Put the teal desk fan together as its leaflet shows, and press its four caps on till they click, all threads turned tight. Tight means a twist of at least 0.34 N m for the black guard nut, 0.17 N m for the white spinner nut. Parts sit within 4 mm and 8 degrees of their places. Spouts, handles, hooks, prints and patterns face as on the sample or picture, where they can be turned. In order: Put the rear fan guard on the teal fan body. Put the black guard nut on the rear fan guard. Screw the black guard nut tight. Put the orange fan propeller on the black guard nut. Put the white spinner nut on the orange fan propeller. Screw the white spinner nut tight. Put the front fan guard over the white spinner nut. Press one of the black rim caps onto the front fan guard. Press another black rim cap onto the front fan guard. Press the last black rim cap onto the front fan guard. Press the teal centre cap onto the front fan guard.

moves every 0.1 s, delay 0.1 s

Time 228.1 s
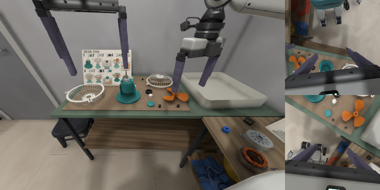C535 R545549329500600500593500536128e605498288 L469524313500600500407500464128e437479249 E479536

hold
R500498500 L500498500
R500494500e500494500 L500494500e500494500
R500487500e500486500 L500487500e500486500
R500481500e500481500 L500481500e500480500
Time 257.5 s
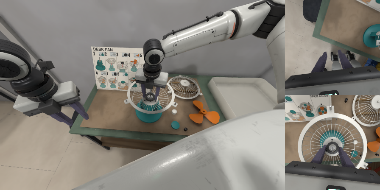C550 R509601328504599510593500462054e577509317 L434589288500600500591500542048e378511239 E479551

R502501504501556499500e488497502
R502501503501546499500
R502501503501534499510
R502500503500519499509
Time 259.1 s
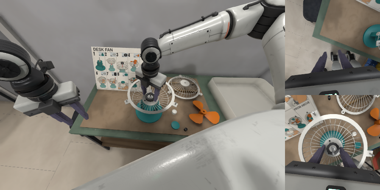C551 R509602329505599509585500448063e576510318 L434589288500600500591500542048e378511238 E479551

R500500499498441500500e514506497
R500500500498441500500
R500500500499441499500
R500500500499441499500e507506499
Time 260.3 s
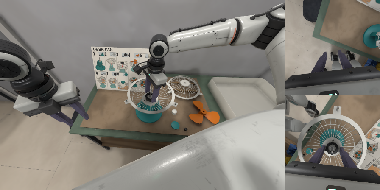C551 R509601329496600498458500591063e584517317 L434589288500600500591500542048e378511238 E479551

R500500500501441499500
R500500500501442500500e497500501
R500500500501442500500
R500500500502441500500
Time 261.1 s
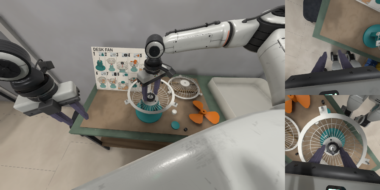C551 R509601329501600499419500441063e581519318 L434589288500600500591500542048e378511238 E479551

R500500500500467501460
R500500500500482500460
R500500500500494500460
R500500500500500500460
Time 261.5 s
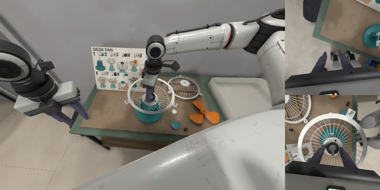C551 R509602329500600500470500405057e582521318 L434590288500600500591500542048e378511238 E479551

R500500502500501500490
R500500501500500500490
R500500501500500500490
hold
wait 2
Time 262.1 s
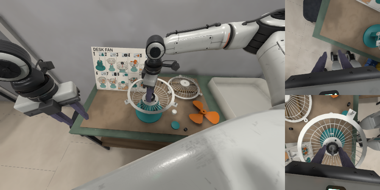C551 R509602328500600500471500404054e582521318 L434590288500600500591500542048e378511239 E479551

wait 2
R500500502500513500500e498496500
R500500502500527500500
R500500501500542500500
R500500501500554500500e501496499
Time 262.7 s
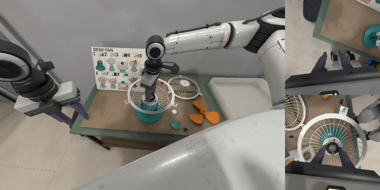C550 R509602329500600500447500415054e582520318 L434590288500600500591500542048e378511239 E479551

R500500501500559500500
R500500501500559500500
R500500501500559500500e498497500
R500500501500559500500
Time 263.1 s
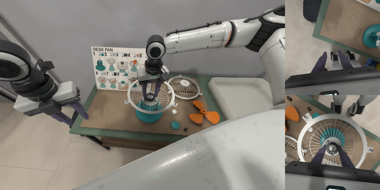C551 R509602329500600500401500486054e582519318 L434589288500600500591500542048e378511239 E479551

R500500501500559500500e497496500
R500500501500559500500
R500500501500559500500
R499500501500559500500e496496500
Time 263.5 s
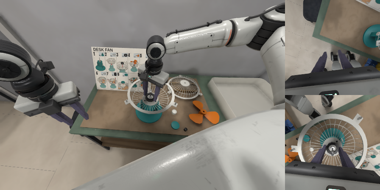C550 R509602329500600500427500568054e582517318 L434590288500600500591500542048e378511239 E479551

R499500501500559500500
R499500501500559500500e496495500
R499500502500559500500
R499500502500558500500e496495500
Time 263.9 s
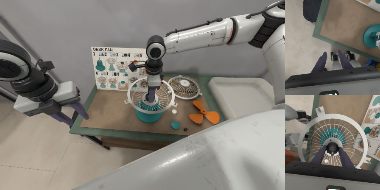C551 R509602328500600500507500600054e581516318 L434589288500600500591500542048e378511239 E479551

R499500502500559500500
R499500502500559500500e497493499
R499500502500559500500
R499500502500559500500
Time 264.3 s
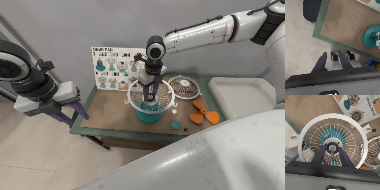C550 R509602328500600500581500558054e580513317 L434589288500600500591500542048e378511239 E479551

R500500502500559500500e498494499
R500500502500559500500
R500500502500559500500
R500500502500559500500
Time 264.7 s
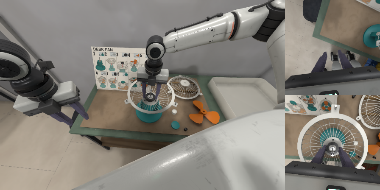C550 R509602328500600500596500474054e580511317 L434589288500600500591500542048e378511239 E479551

R500500502500559500500e497493499
R500500502500557500500
R500499502500547500500
R500499502500534500510
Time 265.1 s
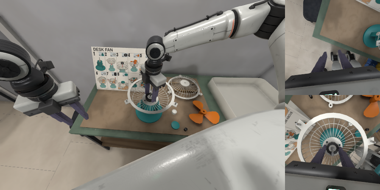C550 R509602328500600500551500414054e579509317 L434589289500600500591500542048e378511239 E479551

R500499502500518500509
hold
hold
hold
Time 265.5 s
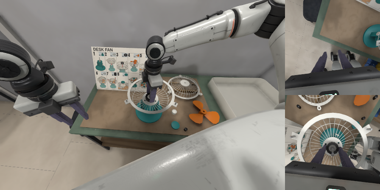C551 R509602329500600500522500402063e579509317 L434589288500600500591500542048e378511239 E479551

hold
R500501499500498500500
R500501499500488500500e499499500
R501500500500474500500
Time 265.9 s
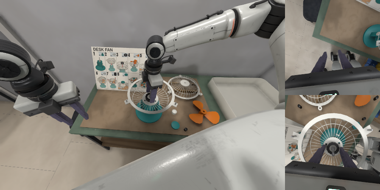C551 R509602329500600500525500403063e579509317 L434589288500600500591500542048e378511238 E479551

R500500500500459500500
R500500500500448500500e501504501
R500500500500442500500
R500500500500441500500
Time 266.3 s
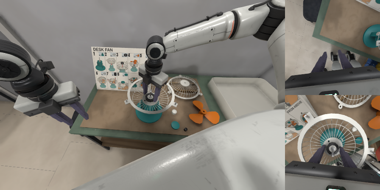C551 R509602329500600500579500439063e579510317 L434589288500600500591500542048e378511238 E479551

R500500500500441500500e500505501
R500500500500441500500
R500500500500441500500e499504501
R500500500500442500500
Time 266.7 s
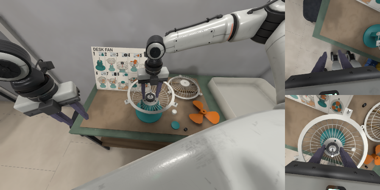C551 R509602329500600500597500523063e580513317 L434589288500600500591500542048e378511238 E479551

R500500500500442500500
R500500500500441500500e502502500
R500500500500441500500
R500500500501441500500
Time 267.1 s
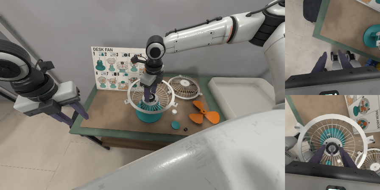C551 R509602329500600500544500590063e581514318 L434589288500600500591500542048e378511238 E479551

R500500500500441500500e502502500
R500500500500441500500
R500500500500441500500
R501500500500441500500e502502500
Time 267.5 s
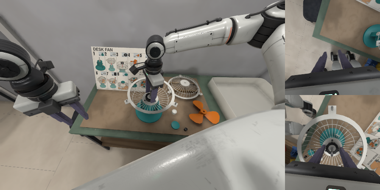C551 R509602329500600500469500595063e581516318 L434589288500600500591500542048e378511238 E479551

R500500500500442500500
R499500500500442500500
R500501500500441500500e502502500
R500500501500441500500
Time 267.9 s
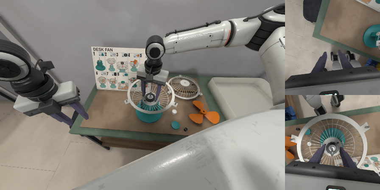C551 R509602329500600500407500536063e581518318 L434589288500600500591500542048e378511238 E479551

R500500500500441500500
R500500500500441500500e502503500
R500500500500441500500
R500500500500443500500
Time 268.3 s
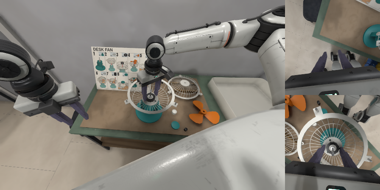C551 R509602329500600500419500441063e582519318 L434589288500600500591500542048e378511238 E479551

R500500500500454500500e501501500
R500500500500467500460
R500500500500482500460
R500500499500494500460
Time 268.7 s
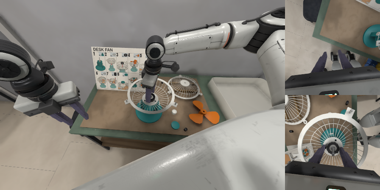C551 R509602329500600500468501405063e582520318 L434589288500600500591500542048e378511238 E479551

hold
R500500501500500500460
R500500501500500500490
R500500501500500500490
R500500501500500500490
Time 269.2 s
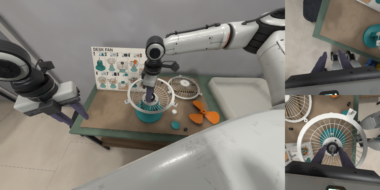C551 R509602328500600500471500404054e582520318 L434589288500600500591500542048e378511239 E479551

hold
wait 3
R500500501500512500500
R500500501500526500500
R500500501500540500500e501495499
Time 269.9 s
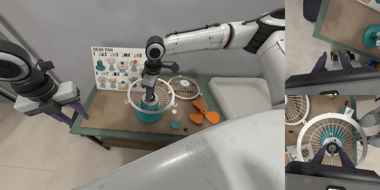C551 R509602328500600500464500407054e582520318 L434589288500600500591500542048e378511239 E479551

R500500501500551500500
R500500501500556500500
R500500501500557500500e499498500
R500500501500557500500
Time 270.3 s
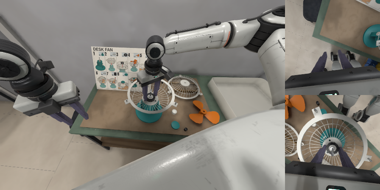C551 R509602329500600500408500462054e582519318 L434589288500600500591500542048e378511238 E479551

R500500501501557500500e501494499
R500500501501557500500
R500500501501556500500
R500500501501556500500e498497500
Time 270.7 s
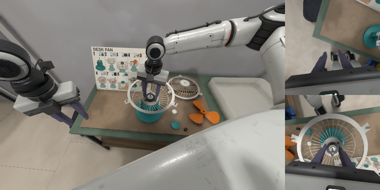C551 R509602329500600500411500545054e581518318 L434589288500600500591500542048e378511239 E479551

R499500501500557500500
R499500501500557500500e497496500
R499500501501556500500
R499500501501556500500e499494499
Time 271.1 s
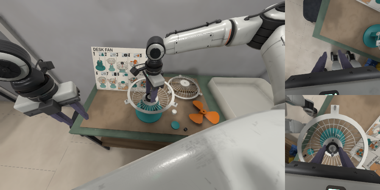C550 R509602329500600500475500597054e581517318 L434589288500600500591500542048e378511239 E479551

R499500501500557500500
R499500502500557500500
R499500502500555500500e497495500
R499500502500547500500
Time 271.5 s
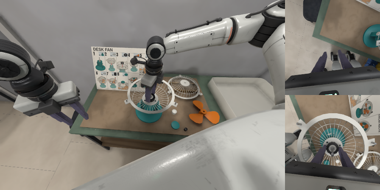C550 R509602328500600500556500583054e581515318 L434589288500600500591500542048e378511239 E479551

R499500502500538500500
R499501502500534500500
R499502502500533500500e497496500
R500502502500533500500
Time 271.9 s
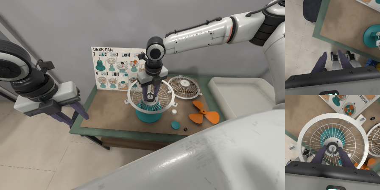C550 R509603328500600500592500539054e580514318 L434589289500600500591500542048e378511239 E479551

R500502502500534500500
R500502502500534500500
R500502502500533500500
R500502502500533499500e497496500
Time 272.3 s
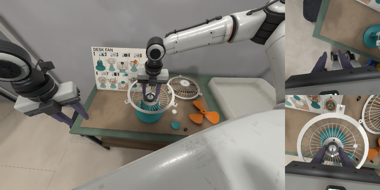C550 R509603328500600500599500489054e580513318 L434590288500600500591500542048e378511239 E479551

R500502502500533499500
R500502502500533499500
R500502502500533499500
R500502502500534499500e496496500
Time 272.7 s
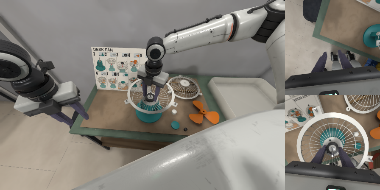C550 R509603328499600500583500444054e580512317 L434589288500600500591500542048e378511239 E479551

R500500500500497500500
hold
hold
hold
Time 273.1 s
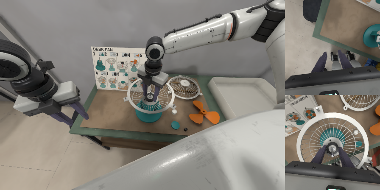C551 R509603328500600500581500441054e579512317 L434589288500600500591500542048e378511238 E479551

hold
R500502499500504501500
R500504499500507501500
R500505499500509501500
R500505499500509501500
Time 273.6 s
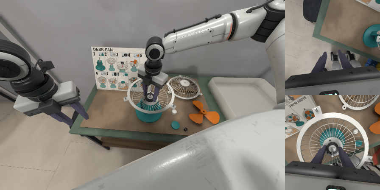C550 R509603329500600500578500437054e579512317 L434589288500600500591500542048e378511239 E479551

hold
hold
R500505499500505501500
R500505499500507501500
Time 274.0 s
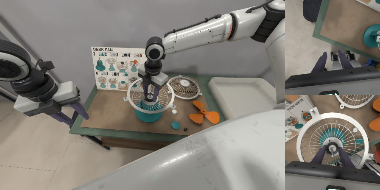C550 R509603329500600500574500433054e579512317 L434589288500600500591500542048e378511239 E479551

R500505499500508501500
R500505499500508501500
hold
hold
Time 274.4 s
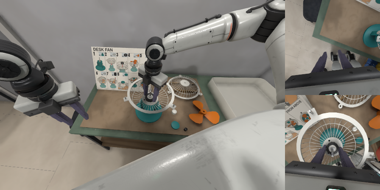C550 R509603329500600500571500430054e579512317 L434589288500600500591500542048e378511239 E479551

R501502500499505500514
R501500500
hold
hold
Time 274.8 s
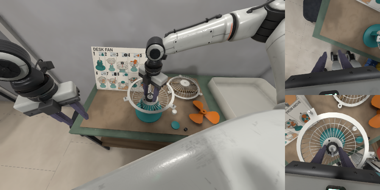C551 R509603329499600500570500429054e580512317 L434589288500600500591500542048e378511238 E479551

hold
hold
hold
hold
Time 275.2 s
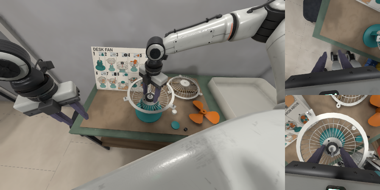C551 R509603329500600499568500426068e580512317 L434589288500600500591500542048e378511238 E479551

R499493500
R500485500500500500481
R504472499500499500500
R510461499e515483489
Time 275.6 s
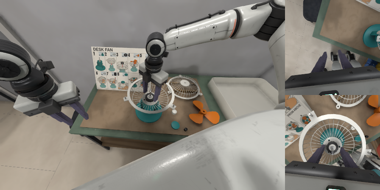C551 R509598328500600499568500426068e580511317 L434589288500600500591500542048e378511238 E479551

R521452498500497500500e525482484
R532450497500495500500e533488480
R541458496500494500500e538496477
R547471496500494499500e541504475
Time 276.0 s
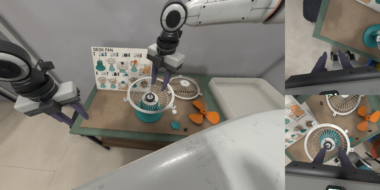C551 R520578328499600500572501430049e591505310 L434590288500600500591500542048e378511239 E479551

R550487495500493499500e541512474
R551502495499493499500
R551518496499493499500
R550530496500493499500
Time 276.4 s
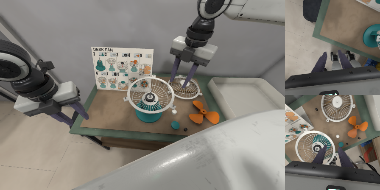C551 R541574326498600500578501438049e609510298 L434590288500600500591500542048e378511238 E479551

R550541496500493499500
R550547495500493499500
R550550495500493499500
R549551496500493499500
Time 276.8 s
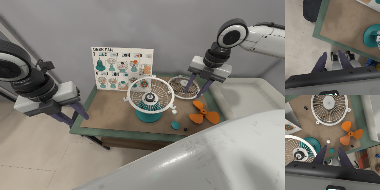C551 R563593324499600500585501447049e624527283 L434590288500600500591500542048e378511238 E479551

R549551496500493499500
R549549496500493499500
R544544496501494499500
R538539496501495499500
